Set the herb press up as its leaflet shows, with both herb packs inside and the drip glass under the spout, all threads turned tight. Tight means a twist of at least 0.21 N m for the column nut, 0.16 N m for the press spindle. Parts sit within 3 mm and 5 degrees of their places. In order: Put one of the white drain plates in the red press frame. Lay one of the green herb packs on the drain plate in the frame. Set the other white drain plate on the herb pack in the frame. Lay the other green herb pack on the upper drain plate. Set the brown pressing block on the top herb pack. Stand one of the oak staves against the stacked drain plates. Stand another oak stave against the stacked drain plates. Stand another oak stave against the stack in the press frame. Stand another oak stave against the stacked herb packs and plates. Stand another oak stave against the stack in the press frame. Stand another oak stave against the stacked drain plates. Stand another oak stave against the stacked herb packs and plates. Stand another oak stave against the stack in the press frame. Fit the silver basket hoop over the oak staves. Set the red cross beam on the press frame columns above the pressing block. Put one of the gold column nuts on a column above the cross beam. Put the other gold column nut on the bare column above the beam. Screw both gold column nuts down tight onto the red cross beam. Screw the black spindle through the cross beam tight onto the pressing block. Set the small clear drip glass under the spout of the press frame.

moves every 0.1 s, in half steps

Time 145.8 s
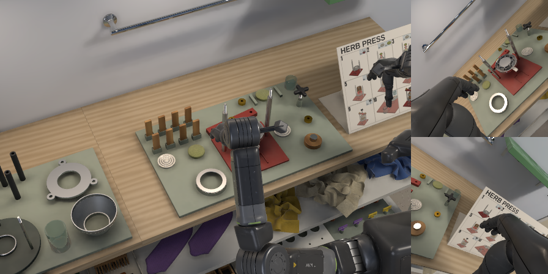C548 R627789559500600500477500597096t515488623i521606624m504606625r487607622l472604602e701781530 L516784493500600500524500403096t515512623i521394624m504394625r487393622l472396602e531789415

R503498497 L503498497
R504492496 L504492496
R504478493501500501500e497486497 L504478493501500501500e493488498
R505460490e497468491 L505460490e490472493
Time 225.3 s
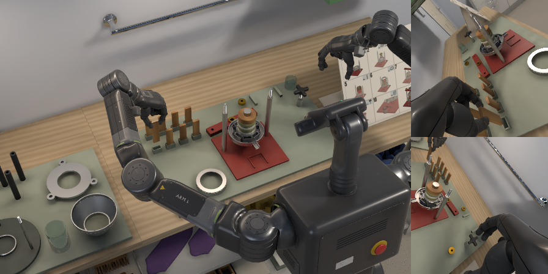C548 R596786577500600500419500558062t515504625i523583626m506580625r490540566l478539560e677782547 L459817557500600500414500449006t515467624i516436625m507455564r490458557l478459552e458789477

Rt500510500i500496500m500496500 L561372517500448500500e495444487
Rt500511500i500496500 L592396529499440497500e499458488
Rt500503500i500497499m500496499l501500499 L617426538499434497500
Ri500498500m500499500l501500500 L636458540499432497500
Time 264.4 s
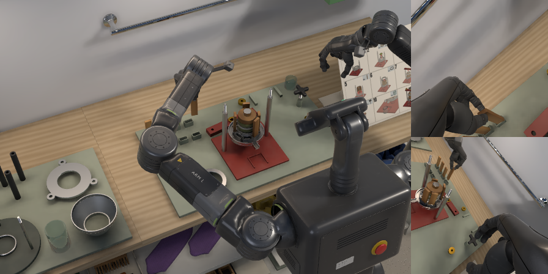C548 R596786577500600500419500558043t515518624i523576625m506576625r491540566l479539559e677782547 L488817584500600500532500405000t515462625i516443626m506455564r490458558l478459552e467772486

L598406472497558501500e512458497
L608406470497566501500
L611414469496568500500
L613416468496570500500
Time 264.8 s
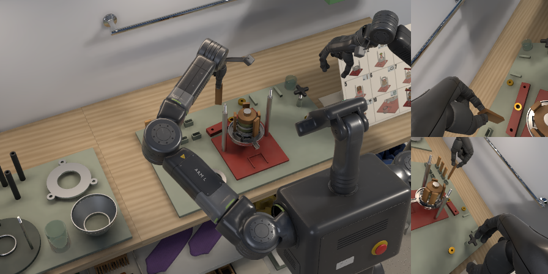C548 R596786577500600500419500558043t515518624i523576625m506576625r491540566l479539559e677782547 L511798578498600498485497401000t515462625i516443626m506455564r490458557l478459552e470764487

L613430468496566500500
L617444465498562499500
L606478469498554499500e531498528
L583520476498544499500
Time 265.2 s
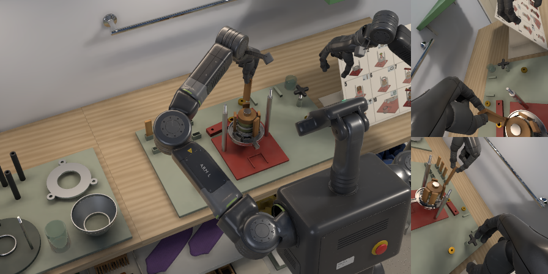C548 R596786577500600500419500558043t515518624i523576625m506576625r491540566l479539559e677782547 L530789573496600497450496413000t515462625i516443626m506455564r490458557l478459552e477762492

L551548484498530499500
L524558491498520499500
L507544494498512499500
L499524497
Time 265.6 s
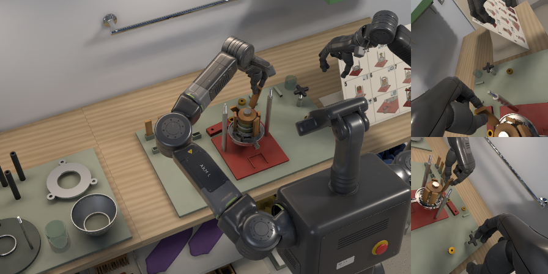C548 R596786577500600500419500558043t515518624i523576625m506576625r491540566l479539559e677782547 L537799571496600496437494423000t515461625i516443626m506455564r490458557l478459552e477768495

hold
hold
hold
hold
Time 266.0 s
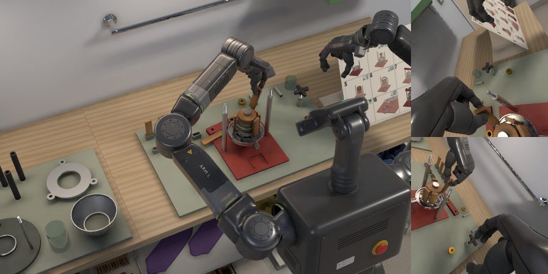C548 R596786577500600500419500558043t515518624i523576625m506576625r491540566l479539559e677782547 L537800571496600496436495423000t515461625i516443625m506455564r490458557l478459552e477768495

hold
L494518499497498479500
L488536501493494462500t503492498
L487552500493494466500e469558490
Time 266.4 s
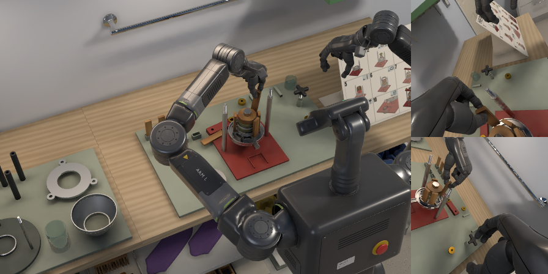C548 R596786577500600500419500558043t515518624i523576625m506576625r491540566l479539559e677782547 L537804572512599493438502421000t516461625i516444625m506455564r490458557l478459552e474774494

L494546499
L502538496
L502526496
L500518496
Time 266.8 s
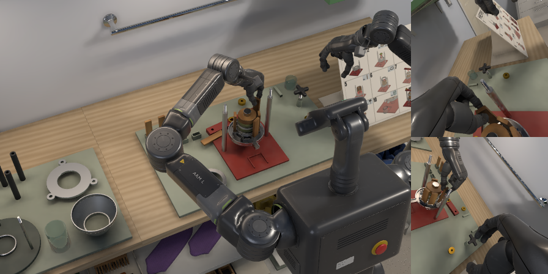C548 R596786577500600500419500558043t515518624i523576625m506576625r491540566l479539559e677782547 L537811572515599493438504421000t516462625i516443625m506455564r490458557l478459552e471780493

L495514496
L495512498t501491497
L496508498
hold
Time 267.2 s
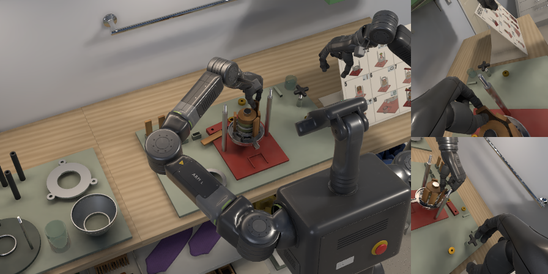C548 R596786577500600500419500558043t515518624i523576625m506576625r491540566l479539559e677782547 L536814572515599493439504421000t516462625i516443625m506455564r490458557l478459552e471781493

hold
hold
L501494498
L501492498
L501488498
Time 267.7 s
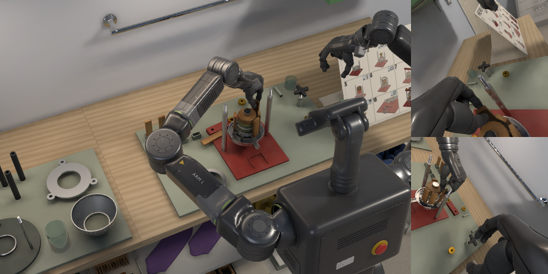C548 R596786577500600500419500558043t515518624i523576625m506576625r491540566l479539559e677782547 L537814572515599493439504421000t516462625i516443625m506455564r490458557l478459552e471781493

L499484497
L499478497
L499474497
L499464497
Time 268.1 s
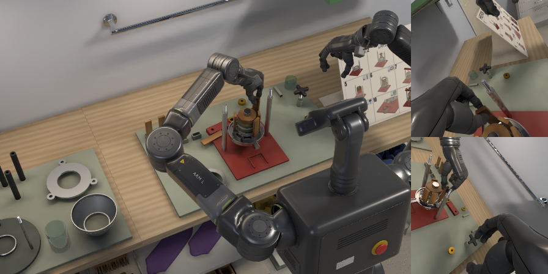C548 R596786577500600500419500558043t515518624i523576625m506576625r491540566l479539559e677782547 L537810572515599493439504421000t516462625i516443625m506455564r490458557l478459552e472779493

L499456497
L500448496
L500450496t500491497e510472502
L500466496
